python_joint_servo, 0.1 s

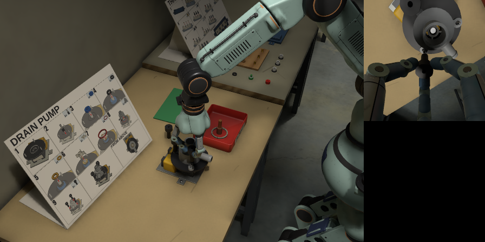R joints -45 31 92 -8 52 -158, 370 374 140, 0 -1 -100, -89 -45 0, 21, tips 0 -19 146, 16 9 146, -16 9 146. Torso joints 272. Base. Camera -73 1094 976, 42 -63 -65, -83 -56 1
arm.servo_j([-0.780, 0.532, 1.609, -0.131, 0.907, -2.757])
arm.gripper.move(0.021)
arm.move_thumb(0.000, -0.019, 0.146)
arm.move_index(0.016, 0.009, 0.146)
arm.move_middle(-0.016, 0.009, 0.146)
torso.move(0.272)
base.move(0.000, 0.000, 0.000)

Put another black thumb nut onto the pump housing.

arm.servo_j([-0.782, 0.536, 1.610, -0.132, 0.903, -2.754])
arm.gripper.move(0.006)
arm.move_thumb(0.000, -0.007, 0.140)
arm.move_index(0.002, 0.002, 0.138)
arm.move_middle(-0.002, -0.001, 0.138)
